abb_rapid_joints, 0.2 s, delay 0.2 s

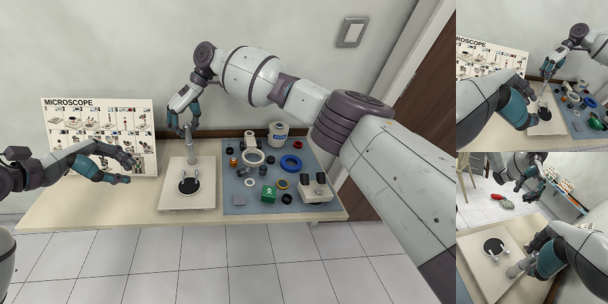R joints 110 11 -77 57 111 -81 -73, 822 117 924, 1 1 -100, -43 90 1, 25, tips 21 36 153, 34 81 155, 9 80 154. L joints 33 33 15 133 61 -81 48, 595 253 960, 11 -70 -70, -99 -15 0, 32, tips 21 -32 153, 33 -84 155, 9 -84 154. Torso joints 395. Base. Head -3 43. Camera 233 -3 1351, 73 -4 -68, -5 -100 0
T_ROB_R: MoveAbsJ [110.5,10.7,-76.7,57.0,110.9,-81.4,-72.6], vmax, fine, tool0;
T_ROB_R: g_MoveTo 24.6;
T_ROB_R: Set_thumb [20.7,35.7,153.3];
T_ROB_R: Set_index [34.0,81.1,154.7];
T_ROB_R: Set_middle [9.3,80.3,154.4];
T_ROB_L: MoveAbsJ [33.2,33.5,15.0,133.4,61.0,-80.9,47.7], vmax, fine, tool0;
T_ROB_L: g_MoveTo 31.5;
T_ROB_L: Set_thumb [20.9,-32.1,153.1];
T_ROB_L: Set_index [33.2,-83.9,154.7];
T_ROB_L: Set_middle [8.8,-84.1,154.3];
Set_torso [395.5];
Set_base [0.0,0.0,0.0];
Set_head [-2.9,42.8];

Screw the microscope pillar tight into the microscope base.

T_ROB_R: MoveAbsJ [110.7,9.7,-76.8,55.4,111.1,-83.3,-74.2], vmax, fine, tool0;
T_ROB_R: g_MoveTo 24.8;
T_ROB_R: Set_thumb [20.9,35.6,153.4];
T_ROB_R: Set_index [34.0,80.9,154.7];
T_ROB_L: MoveAbsJ [33.1,33.5,15.1,133.3,61.2,-80.8,47.6], vmax, fine, tool0;
T_ROB_L: g_MoveTo 32.1;
T_ROB_L: Set_thumb [21.0,-32.1,152.7];
T_ROB_L: Set_index [33.2,-84.2,154.8];
T_ROB_L: Set_middle [8.8,-84.4,153.7];
Set_base [-0.1,0.1,0.0];
